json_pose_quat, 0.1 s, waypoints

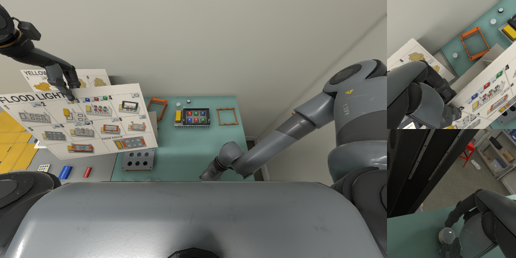R 187 -77 22, 1 -1 -100, -65 76 -1, 14, tips 17 26 124, 25 69 125, 6 44 74, -13 40 67. L 404 384 378, -50 -2 -86, -86 -4 50, 0, tips 17 -37 123, 24 -52 125, 6 -50 125, -14 -42 56. Base. Head 0 62. Camera 115 0 690, 47 0 -88, 0 -100 0
{"right": {"position": [0.187, -0.077, 0.022], "rotation": [0.005, -0.344, 0.939, -0.005], "gripper": 0.014, "thumb": [0.017, 0.026, 0.124], "index": [0.025, 0.069, 0.125], "middle": [0.006, 0.044, 0.074], "ring": [-0.013, 0.040, 0.067]}, "left": {"position": [0.404, 0.384, 0.378], "rotation": [0.189, 0.698, -0.667, -0.181], "gripper": 0.000, "thumb": [0.017, -0.037, 0.123], "index": [0.024, -0.052, 0.125], "middle": [0.006, -0.050, 0.125], "ring": [-0.014, -0.042, 0.056]}, "base": [0.000, 0.000, 0.000], "head": [-0.001, 1.080]}

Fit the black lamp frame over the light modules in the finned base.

{"right": {"position": [0.187, -0.078, 0.023], "rotation": [0.005, -0.340, 0.941, -0.005], "gripper": 0.010, "thumb": [0.017, 0.028, 0.124], "index": [0.025, 0.065, 0.125]}, "left": {"position": [0.403, 0.385, 0.379], "rotation": [0.185, 0.699, -0.667, -0.182], "gripper": 0.001, "thumb": [0.020, -0.062, 0.112], "index": [0.023, -0.039, 0.119], "middle": [0.006, -0.040, 0.120], "ring": [-0.013, -0.043, 0.056]}, "head": [-0.002, 1.079]}
